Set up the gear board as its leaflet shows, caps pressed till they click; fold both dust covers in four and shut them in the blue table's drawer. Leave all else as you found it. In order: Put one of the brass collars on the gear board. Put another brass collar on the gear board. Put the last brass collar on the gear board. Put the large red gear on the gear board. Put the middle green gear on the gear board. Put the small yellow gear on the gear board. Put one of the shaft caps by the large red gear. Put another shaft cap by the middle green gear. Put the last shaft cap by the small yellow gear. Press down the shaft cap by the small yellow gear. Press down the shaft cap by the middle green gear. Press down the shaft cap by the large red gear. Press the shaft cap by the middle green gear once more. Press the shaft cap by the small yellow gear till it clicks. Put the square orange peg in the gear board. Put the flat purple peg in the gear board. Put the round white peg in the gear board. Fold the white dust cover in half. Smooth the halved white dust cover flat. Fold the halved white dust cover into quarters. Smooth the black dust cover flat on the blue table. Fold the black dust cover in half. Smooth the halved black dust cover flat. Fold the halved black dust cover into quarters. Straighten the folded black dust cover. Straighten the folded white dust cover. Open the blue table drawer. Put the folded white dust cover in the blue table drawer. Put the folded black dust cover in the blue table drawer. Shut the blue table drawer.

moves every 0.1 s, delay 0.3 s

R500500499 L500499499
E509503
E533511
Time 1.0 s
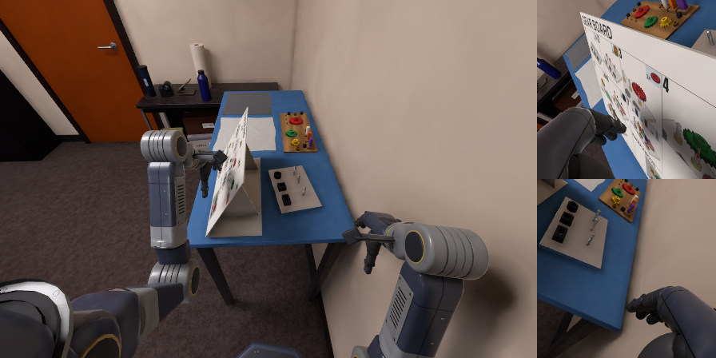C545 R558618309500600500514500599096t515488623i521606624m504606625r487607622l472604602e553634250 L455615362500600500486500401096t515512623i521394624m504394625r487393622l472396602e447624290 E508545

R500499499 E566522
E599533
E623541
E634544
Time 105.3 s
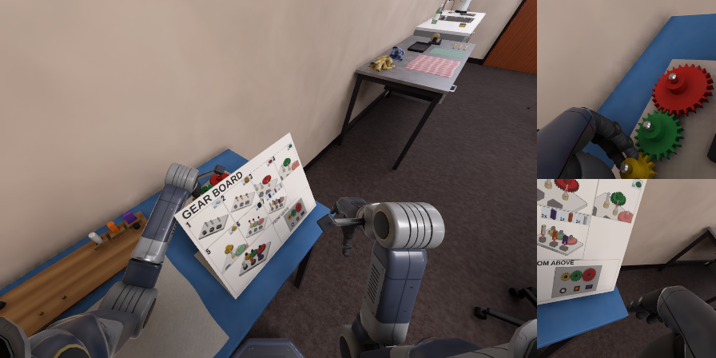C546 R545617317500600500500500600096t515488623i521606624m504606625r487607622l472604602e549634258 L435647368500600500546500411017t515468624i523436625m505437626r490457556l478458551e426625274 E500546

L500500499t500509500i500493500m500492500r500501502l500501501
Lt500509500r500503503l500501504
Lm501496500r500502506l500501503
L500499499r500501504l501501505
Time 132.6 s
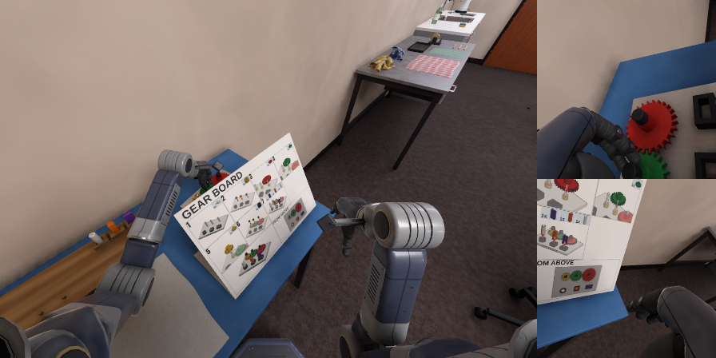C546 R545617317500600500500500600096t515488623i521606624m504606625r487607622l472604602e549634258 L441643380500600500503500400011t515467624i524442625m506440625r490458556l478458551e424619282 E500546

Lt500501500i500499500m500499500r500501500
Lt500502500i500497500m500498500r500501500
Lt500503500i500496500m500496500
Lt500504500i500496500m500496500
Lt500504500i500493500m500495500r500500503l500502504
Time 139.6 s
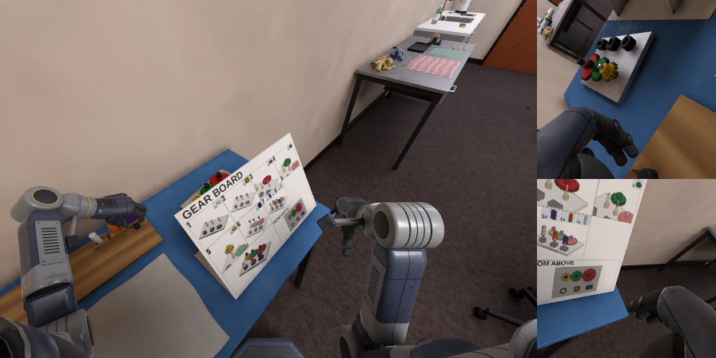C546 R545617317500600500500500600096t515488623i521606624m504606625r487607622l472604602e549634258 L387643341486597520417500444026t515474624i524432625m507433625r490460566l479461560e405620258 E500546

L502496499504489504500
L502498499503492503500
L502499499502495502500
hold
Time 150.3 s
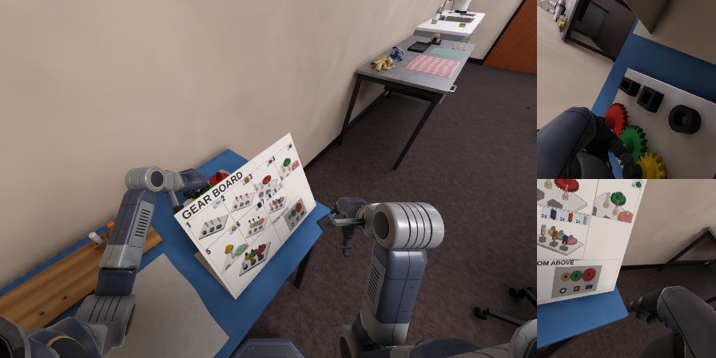C546 R545617317500600500500500600096t515488623i521606624m504606625r487607622l472604602e549634258 L435643368477593528424500435006t515468624i515438625m507456567r490459559l479460554e418624269 E500546

Lt500499500i500502500
Lt500501500i500499500
Lt500502500i500498500
Lt500503500i500497500
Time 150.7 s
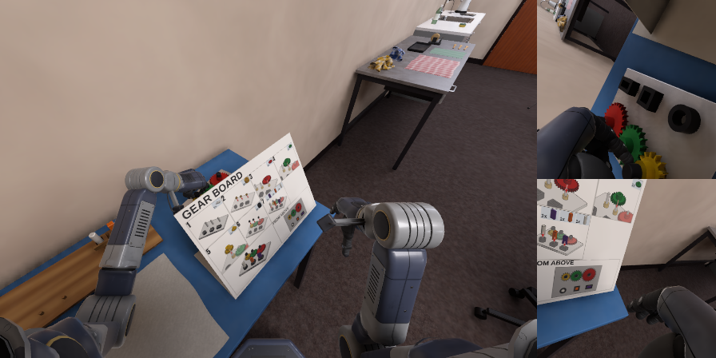C546 R545617317500600500500500600096t515488623i521606624m504606625r487607622l472604602e549634258 L435643368477593528424500435006t515468624i515438625m507456567r490459559l479460554e418624269 E500546

Lt500504500i500496500
L501499499500500499500t501505500i500496500m500500502r500500502l500500502
Lm500502504r500502503l500500503
Lm500501505r500502503l500500503
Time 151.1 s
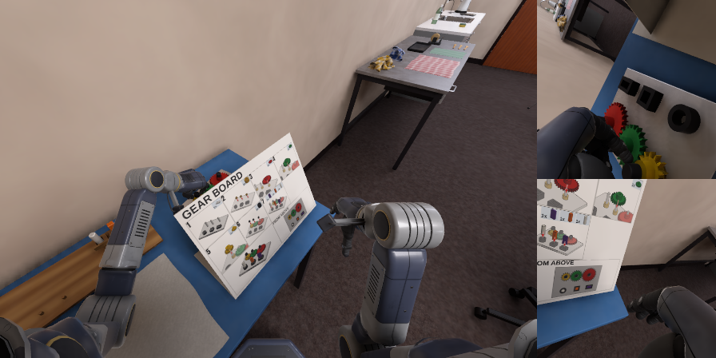C546 R545617317500600500500500600096t515488623i521606624m504606625r487607622l472604602e549634258 L435643368477593528424500435011t514471624i515434625m507456567r490459559l479460554e418624269 E500546

Lm500501503r500501503
Lm500500502l500500502
Lm499500502r500500502
hold
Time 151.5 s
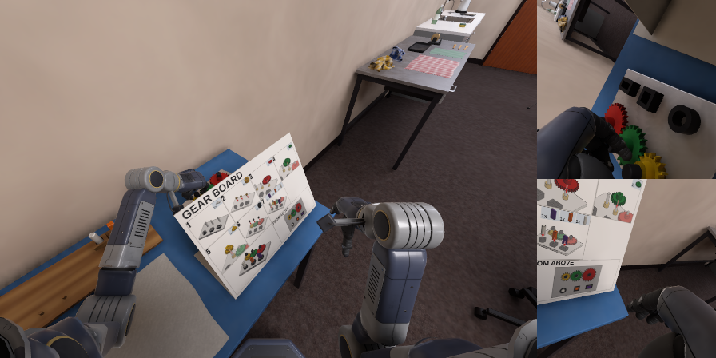C546 R545617317500600500500500600096t515488623i521606624m504606625r487607622l472604602e549634258 L435643368477593527424501435015t515475624i515431625m507457572r490461563l478460557e418624269 E500546

Lm500499501r500499502
Lm500499501l501501501
hold
L500494499
L500487499
L500483500499496498500
L500483500497491496500
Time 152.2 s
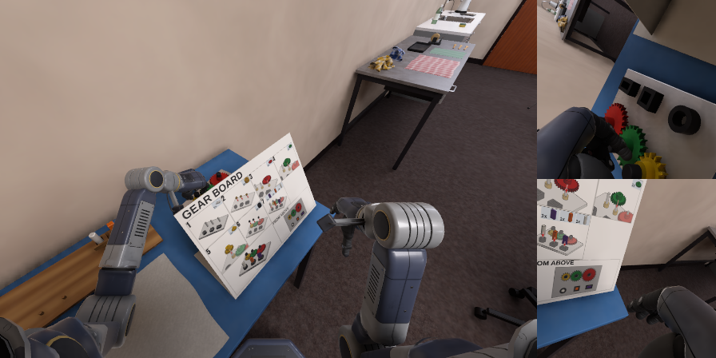C546 R545617317500600500500500600096t515488623i521606624m504606625r487607622l472604602e549634258 L435643368477593527424501435016t515475624i515431625m506456574r490460566l479461559e418624269 E500546

L500487501495489494500
L499492501494488493500
L498495501495487492500
L498498501495486492500
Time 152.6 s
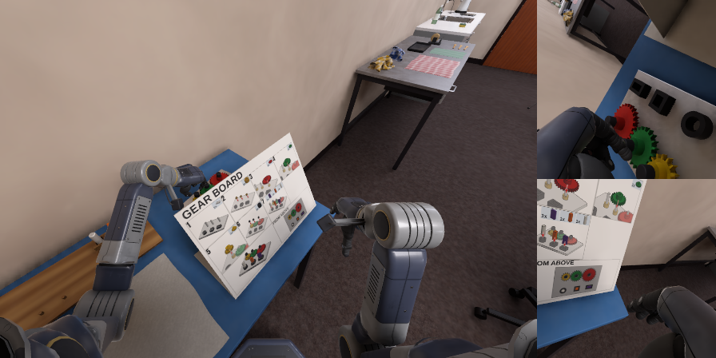C546 R545617317500600500500500600096t515488623i521606624m504606625r487607622l472604602e549634258 L435636368480596521431502428016t515475624i515431625m506456574r490460566l479461559e417622273 E500546

L499498501495486492500
L499498501494487493500
L498498501495487493500
L499499501495488493500
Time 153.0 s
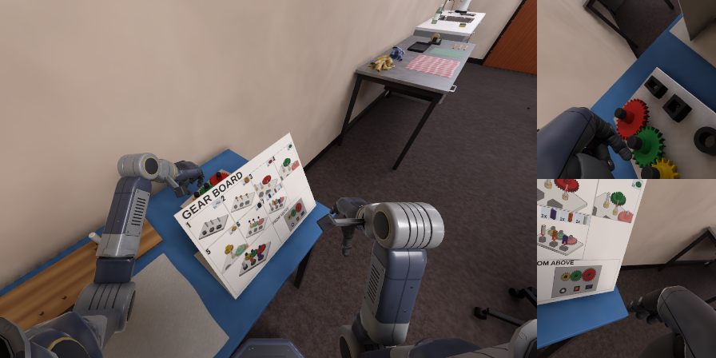C546 R545617317500600500500500600096t515488623i521606624m504606625r487607622l472604602e549634258 L434635368488599511446503416016t515475624i515431625m506456574r490460566l479461559e418621275 E500546

L500500500496491495500
L500499500498494497500
L500499499499497498500
hold
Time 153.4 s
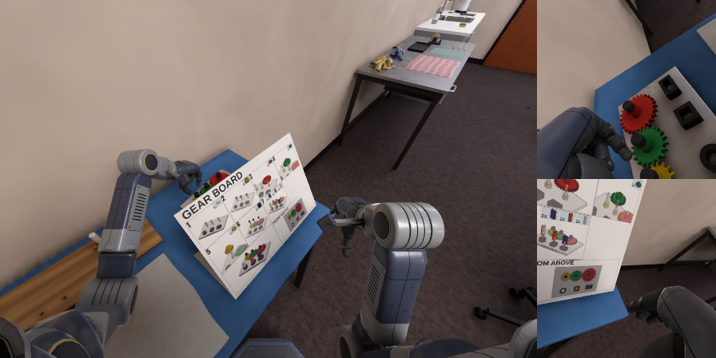C546 R545617317500600500500500600096t515488623i521606624m504606625r487607622l472604602e549634258 L434635369497600502462501407016t515475624i515431625m506456574r490460566l479461559e418620277 E500546

hold
hold
Lt509496501i500496501m500500504
Lt535479495i499471499m499496523r500501512l500500502
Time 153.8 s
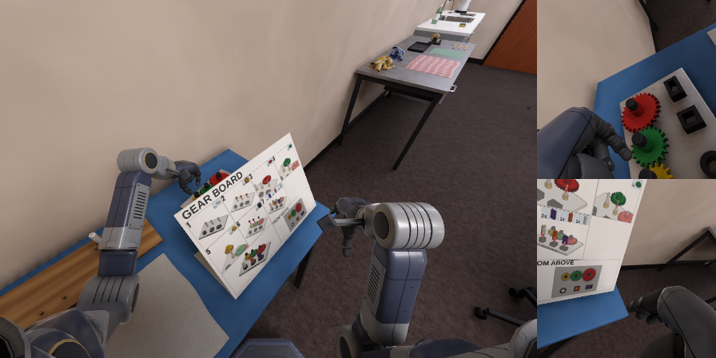C546 R545617317500600500500500600096t515488623i521606624m504606625r487607622l472604602e549634258 L434635369500600500466500406016t515475624i515431625m506456574r490460566l479461559e418620277 E500546

Lt549460480i504444487m497459549r498484541l498496525
Lt539446464i509442476m497406532r493437551l490468544
Lt506443457i508463478m500403502r493403520l485429530
Lt489460469i507483486r495417487l484426500
Lt492483486i504492492m501483488r500468486l489456484
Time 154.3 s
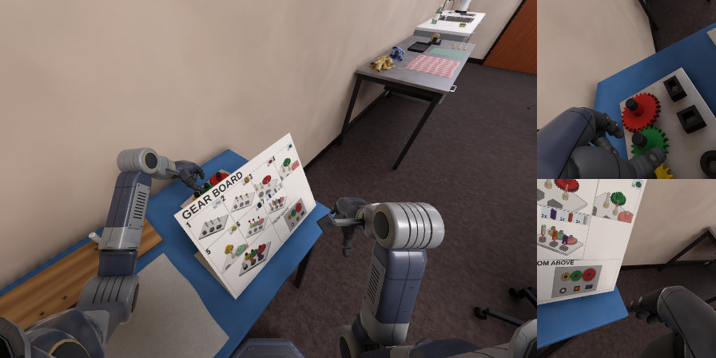C546 R545617317500600500500500600096t515488623i521606624m504606625r487607622l472604602e549634258 L434635369500600500466500406027t567436605i519377614m503411626r487440612l478454589e418620277 E500546

Lt495497499i500503503m500496496r500493494
Lt498511508i492531522m499531516r501517510l499499498
Lt490525513i490565528m500581509r503557514l503530514
Lt480538509i494574517m501594475r506589485l512568503
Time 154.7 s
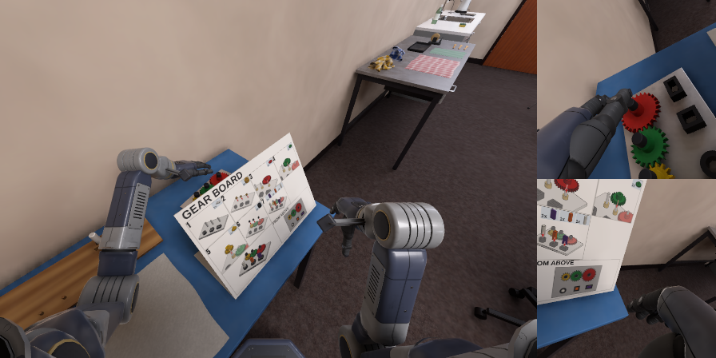C546 R545617317500600500500500600096t515488623i521606624m504606625r487607622l472604602e549634258 L434635369500600500466500406028t560399576i526361601m504352607r483363605l461382590e418620277 E500546

Lt469544496i499555503m502563454r506572452l515572473
Lt476531493i501526497r504533451l508543460
Lt486517494l505511471
Lt495505498i500502500r500500493l503501491
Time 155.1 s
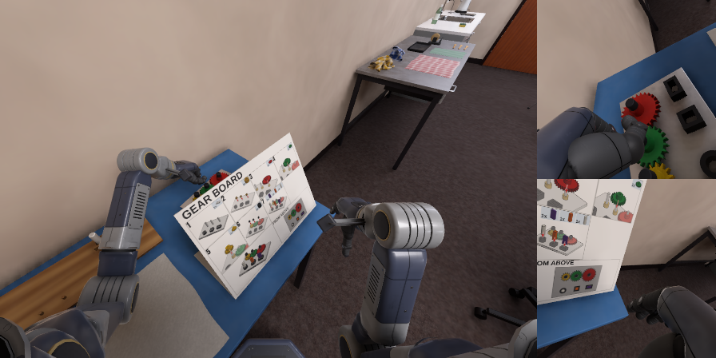C546 R545617317500600500500500600096t515488623i521606624m504606625r487607622l472604602e549634258 L434635369500600500466500406000t537437587i516439628m505452592r489454592l472451590e418620277 E500546

Lt497503498i500504499m501500495r500500498l502500495
L500502498i501505499
L499505497t498502499
L499506496t499501500m500500499
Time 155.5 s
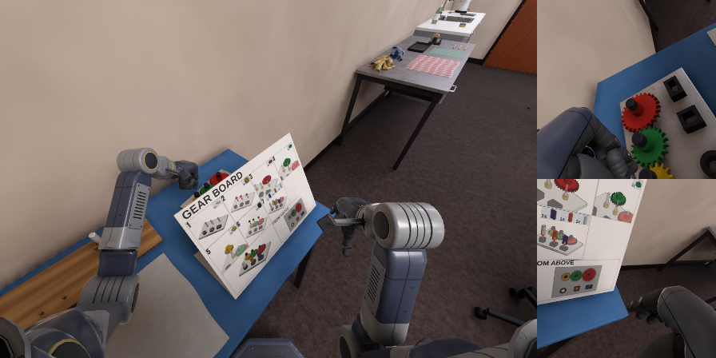C546 R545617317500600500500500600096t515488623i521606624m504606625r487607622l472604602e549634258 L434635369500600500466500406000t523454581i517448626m506456578r490459567l477462562e418620277 E500546

L500506496
L500504497
hold
hold
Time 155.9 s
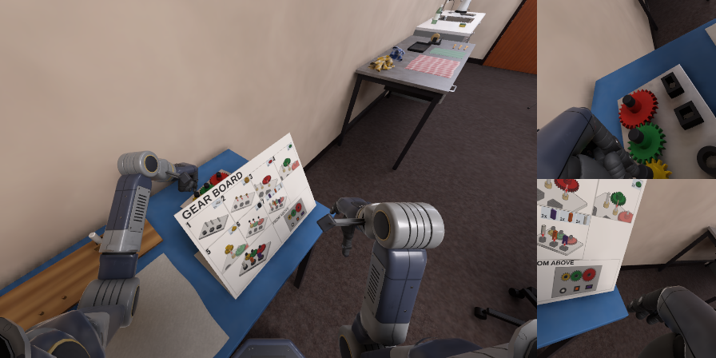C546 R545617317500600500500500600096t515488623i521606624m504606625r487607622l472604602e549634258 L433637368500600500466500406000t521456580i518452625m506456575r490460566l478462559e419621275 E500546

L501500500
hold
L501500501
L501501502
L501502502
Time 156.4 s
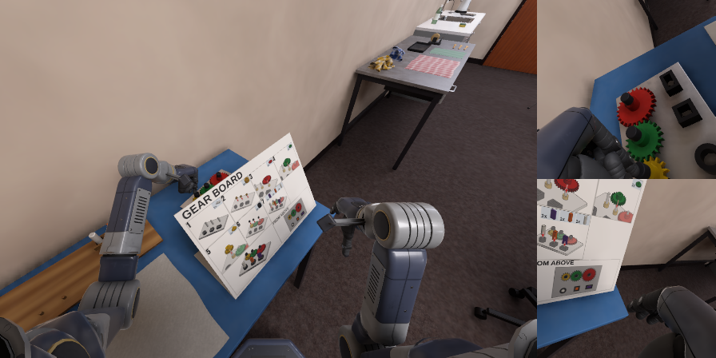C546 R545617317500600500500500600096t515488623i521606624m504606625r487607622l472604602e549634258 L433638368500600500466500406000t521456580i518452625m506456575r490460566l478462559e419621275 E500546

L501502501
L501502500
L501503499
L500504499i500501500
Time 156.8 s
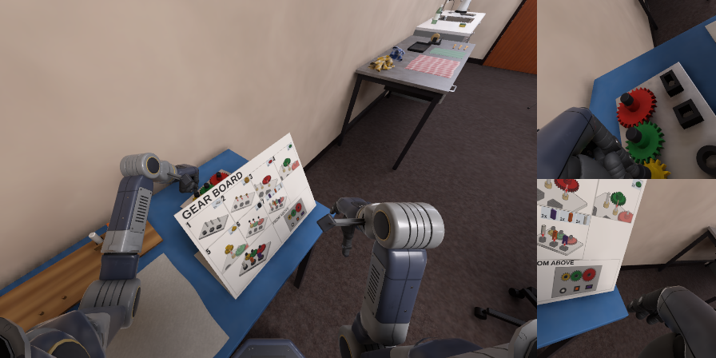C546 R545617317500600500500500600096t515488623i521606624m504606625r487607622l472604602e549634258 L434639369500600500466500406000t521456580i518452625m506456575r490460566l478462559e419621276 E500546

L500505498
L500506498i499500500
L500507498i499499500
L499507498
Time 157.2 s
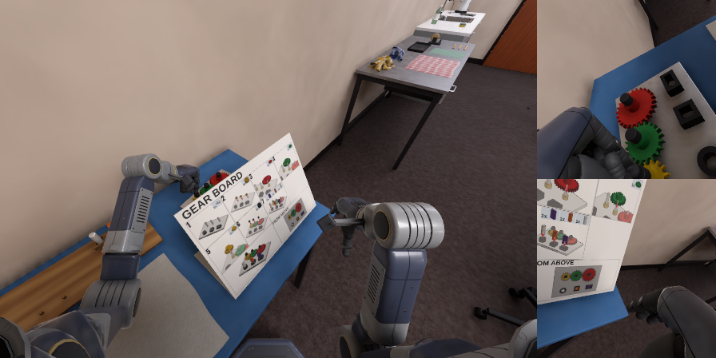C546 R545617317500600500500500600096t515488623i521606624m504606625r487607622l472604602e549634258 L434640369500600501466501406000t521456580i518453624m506456575r490460566l478462559e419621276 E500546

L499507498
hold
hold
L499508497i499497501
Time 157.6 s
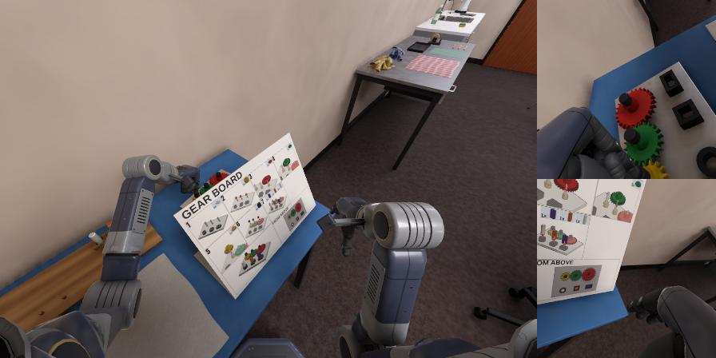C546 R545617317500600500500500600096t515488623i521606624m504606625r487607622l472604602e549634258 L434640370500600501466501406000t521456580i518455624m506456575r490460566l478462559e419621275 E500546

L499509497
L499511497
L499512497i499496501
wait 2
L499514497i498494502
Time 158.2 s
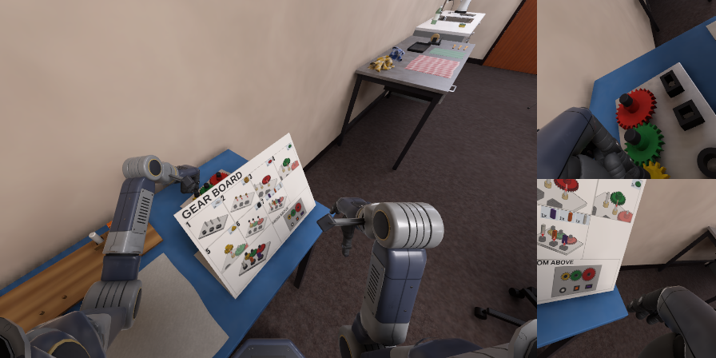C546 R545617318500600500500500600096t515488623i521606624m504606625r487607622l472604602e549634258 L434640370500600502466502406000t521456580i518455624m506456575r490460566l478462559e419622276 E500546

L499516497i498493502
L499518497i498492503
L498520496i499494502
L498520496i498493502
Li498491503
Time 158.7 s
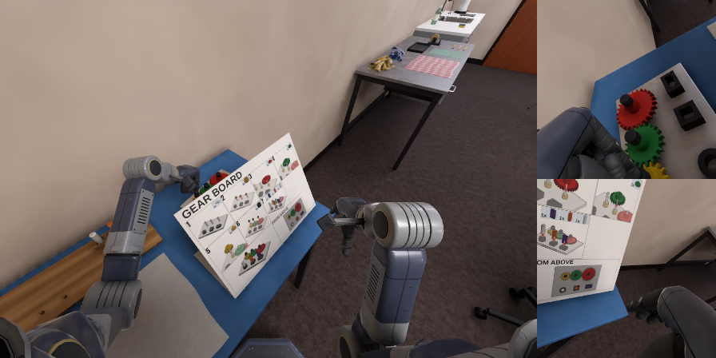C546 R545617318500600500500500600096t515488623i521606624m504606625r487607622l472604602e549634259 L434640371500600503466503406000t521456580i518456623m506456575r490460566l478462559e419622276 E500546

Li498490503
Li498489503
Li497488503
L499518496i498490503
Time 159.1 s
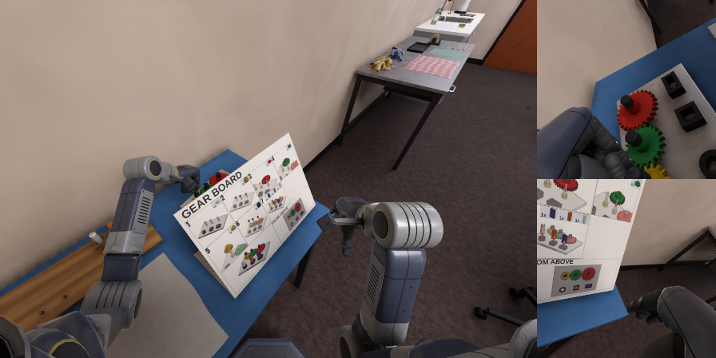C546 R545617318500600500500500600096t515488623i521606624m504606625r487607622l472604602e548634259 L433640371500600503466503406000t521456580i518456623m506456575r490460566l478462559e419622276 E500546

L499515497i498490503
L499509497i498489503
L499503497
L500496499i498489503
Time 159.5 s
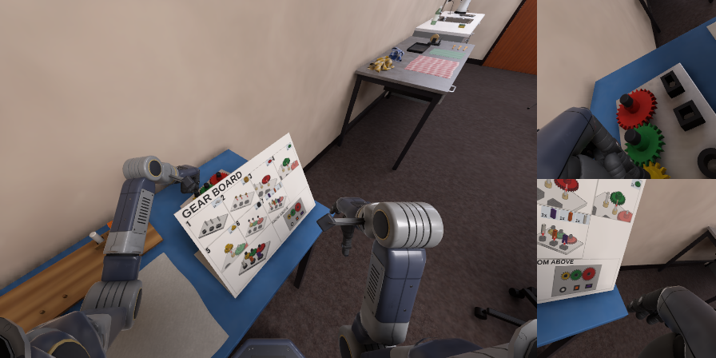C546 R545617318500600500500500600096t515488623i521606624m504606625r487607622l472604602e549634259 L434640371500600502466502406000t521456580i518455624m506456575r490460566l478462559e419622276 E500546

L501490502i497488503e495493507
L505489507i499496501
L508492511i501504499
L510497513i501507498
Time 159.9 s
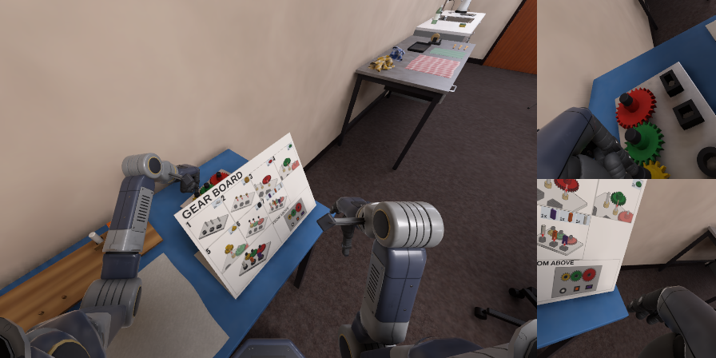C546 R545617317500600500500500600096t515488623i521606624m504606625r487607622l472604602e549634258 L434638370500600500466500406000t521456580i516446626m506456575r490460566l478462559e419620276 E500546

L510499514
L509501514
L508503512
L505503508
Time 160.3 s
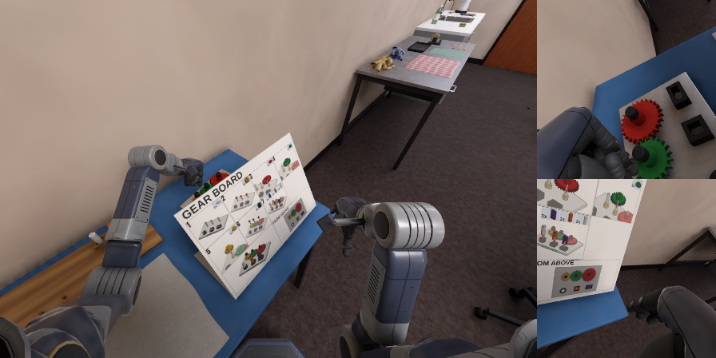C546 R545617317500600500500500600096t515488623i521606624m504606625r487607622l472604602e549634258 L438637376500600500466500406000t521456580i517453624m506456575r490460566l478462559e419617282 E500546

L504502503
L502501501
hold
L500499499
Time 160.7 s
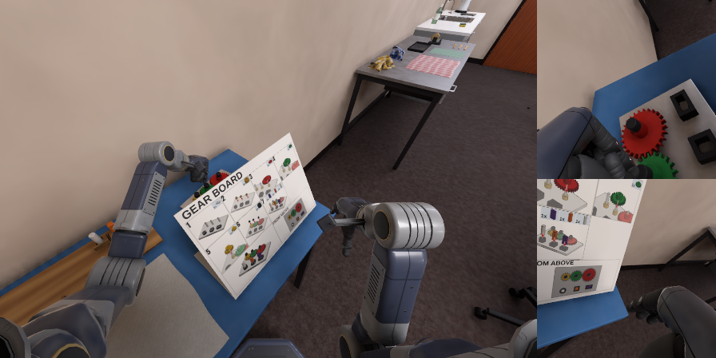C546 R545617317500600500500500600096t515488623i521606624m504606625r487607622l472604602e549634258 L440638380500600500466500406000t521456580i517453624m506456575r490460566l478462559e420615285 E500546

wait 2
L501500499
L501501499
L501503499
L501505499
L501506499
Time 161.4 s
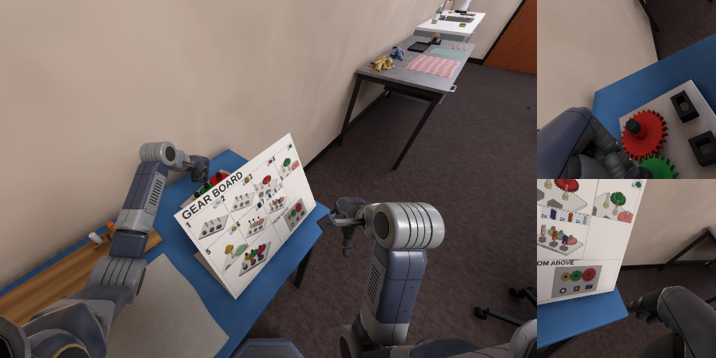C546 R545617317500600500500500600096t515488623i521606624m504606625r487607622l472604602e549634258 L440638380500600500466500406000t521456580i517453624m506456575r490460566l478462559e421615285 E500546

L500506499
L500508498499500499500
L500511498
L500513498
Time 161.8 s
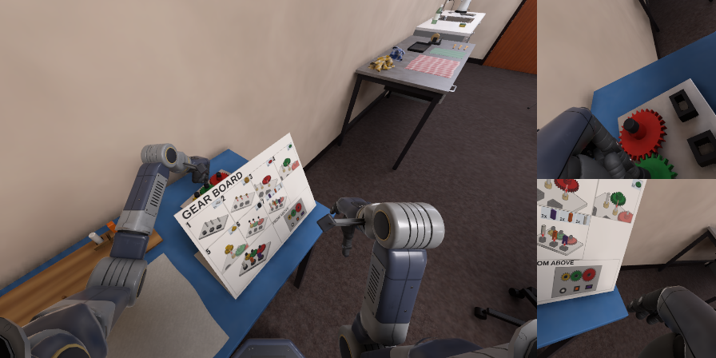C546 R545617317500600500500500600096t515488623i521606624m504606625r487607622l472604602e549634258 L440640381500600501466501406000t521456580i518455624m506456575r490460566l478462559e421616285 E500546

L500515497
L500516497i499497501
L500517497i499494502
Li499493502
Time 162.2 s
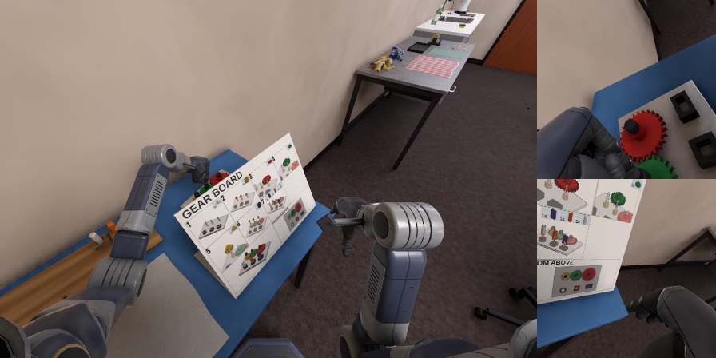C546 R545617318500600500500500600096t515488623i521606624m504606625r487607622l472604602e549634258 L440640382501600502466502406000t521456580i518456623m506456575r490460566l478462559e421616285 E500546

Li499492503
Li498491503
Li498490503
Li499492503
L500519495i498491503
L500521496
L500523495497500501500i498488504
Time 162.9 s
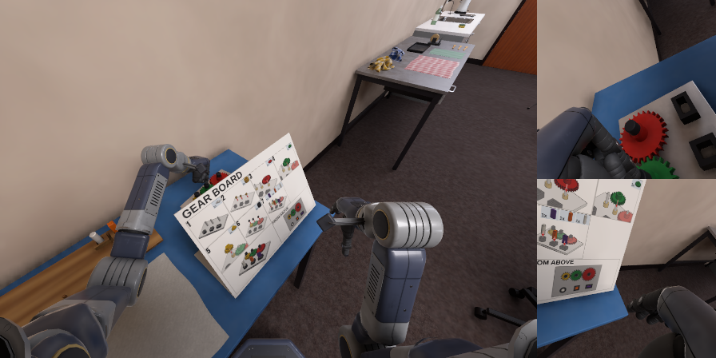C546 R545617318500600500500500600096t515488623i521606624m504606625r487607622l472604602e549634259 L440640382501600502466502406000t521456580i518457623m506456575r490460566l478462559e421616286 E500546

L500525495
Li498487504
Li498486504
Li497485504
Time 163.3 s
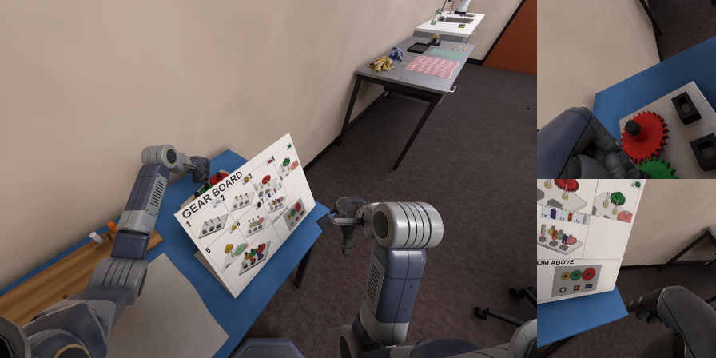C546 R545617318500600500500500600096t515488623i521606624m504606625r487607622l472604602e549634259 L440640383501600503466503406000t521456580i518458622m506456575r490460566l478462559e421616286 E500546

Li497483505
Li497482505
L500523496i497482505
L500520495
